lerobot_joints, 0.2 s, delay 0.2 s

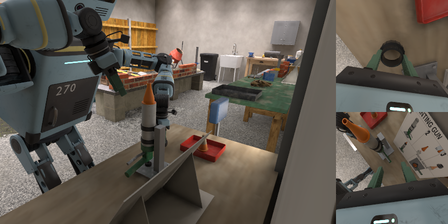R joints 135 48 -88 127 -79 72 -153, 416 -108 400, 24 35 -90, 82 -58 -1, 50. L joints 108 52 -119 116 -111 62 118, 398 257 60, 1 0 -100, 74 -67 1, 54. Torso joints 427. Base. Camera 815 -638 558, -37 87 -33, 91 41 4
{"right_j1.pos": 135.3, "right_j2.pos": 47.7, "right_j3.pos": -88.2, "right_j4.pos": 126.9, "right_j5.pos": -79.3, "right_j6.pos": 72.2, "right_j7.pos": -152.9, "right_grip.pos": 45, "left_j1.pos": 107.9, "left_j2.pos": 52.0, "left_j3.pos": -118.7, "left_j4.pos": 116.2, "left_j5.pos": -111.0, "left_j6.pos": 61.9, "left_j7.pos": 118.1, "left_grip.pos": 49, "t1.pos": 427.3, "forward.pos": 0.0, "left.pos": 0.0, "turn_left.pos": 0.0}

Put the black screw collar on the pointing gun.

{"right_j1.pos": 135.4, "right_j2.pos": 47.7, "right_j3.pos": -88.0, "right_j4.pos": 126.9, "right_j5.pos": -79.2, "right_j6.pos": 72.3, "right_j7.pos": -152.9, "right_grip.pos": 45, "left_j1.pos": 118.2, "left_j2.pos": 56.3, "left_j3.pos": -114.4, "left_j4.pos": 123.8, "left_j5.pos": -100.8, "left_j6.pos": 71.2, "left_j7.pos": 124.1, "left_grip.pos": 41, "t1.pos": 426.5, "forward.pos": -0.1, "left.pos": 0.0, "turn_left.pos": 0.0}
